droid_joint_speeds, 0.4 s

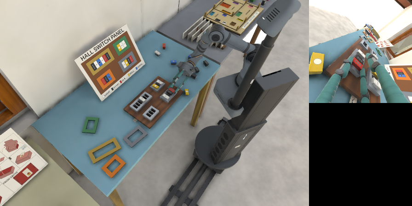R joints 41 -93 64 102 -51 -80 127, 259 423 1009, -48 82 -30, -16 26 95, 50. Torso joints 840. Base. Camera -592 906 2219, 53 -22 -82, -36 -93 1

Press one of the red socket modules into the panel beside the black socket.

[0.05, -0.01, -0.07, 0.07, 0.04, -0.13, 0.03, 0.62, 0.000, 0.000, 0.000, 0.000]
